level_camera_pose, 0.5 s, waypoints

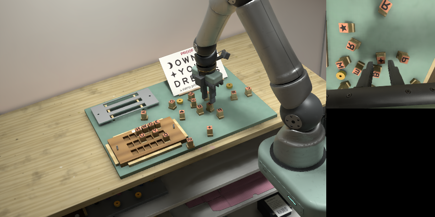R 45 1030 1367, 0 100 0, 64 0 -77, 30. Base. Camera 1107, -7 61 79, 99 12 0
R511758592500600500564500423030 B500500500

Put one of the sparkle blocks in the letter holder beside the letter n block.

R512765592500600500566500424030
